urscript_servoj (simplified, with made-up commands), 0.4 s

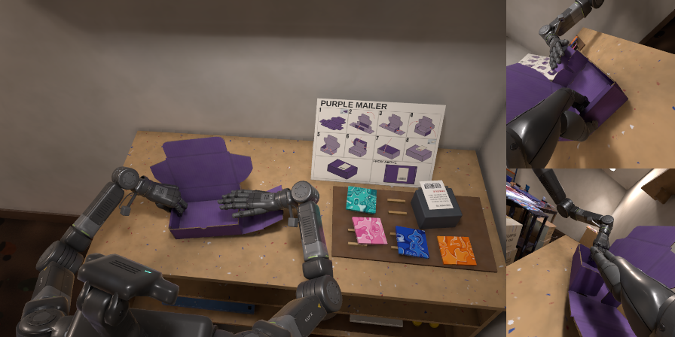R joints 51 28 -30 66 103 -86 -67, 525 -136 72, -10 45 -89, 7 89 45, 30, tips 56 104 74, 27 144 97, 4 153 102, -18 145 97, -40 123 85. L joints 57 28 -43 73 86 -78 -65, 552 117 42, 12 -9 -99, 2 100 -9, 3, tips 16 -40 123, 23 -60 124, 5 -58 123, -10 -44 55, -22 -42 50. Torso joints 275. Base. Camera -199 -300 1241, 62 11 -77, 12 -99 -5
right: servoj([0.8921, 0.4893, -0.5186, 1.1545, 1.8041, -1.5093, -1.1684])
right: rq_move(176)
right: set_thumb([0.056, 0.104, 0.074])
right: set_index([0.027, 0.144, 0.097])
right: set_middle([0.004, 0.153, 0.102])
right: set_ring([-0.018, 0.145, 0.097])
right: set_little([-0.040, 0.123, 0.085])
left: servoj([0.9944, 0.4838, -0.7579, 1.2814, 1.4959, -1.3628, -1.1394])
left: rq_move(246)
left: set_thumb([0.016, -0.040, 0.123])
left: set_index([0.023, -0.060, 0.124])
left: set_middle([0.005, -0.058, 0.123])
left: set_ring([-0.010, -0.044, 0.055])
left: set_little([-0.022, -0.042, 0.050])
set_torso([0.275])
set_base([0.000, 0.000, 0.0000])

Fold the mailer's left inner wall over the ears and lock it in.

right: rq_move(177)
right: set_thumb([0.055, 0.104, 0.074])
right: set_little([-0.040, 0.122, 0.086])
left: servoj([1.0298, 0.4787, -0.7978, 1.3161, 1.4292, -1.3768, -1.0750])
left: rq_move(255)
left: set_thumb([0.019, -0.071, 0.106])
left: set_index([0.021, -0.044, 0.117])
left: set_middle([0.005, -0.046, 0.117])
left: set_little([-0.022, -0.042, 0.051])
set_base([0.000, 0.000, -0.0001])
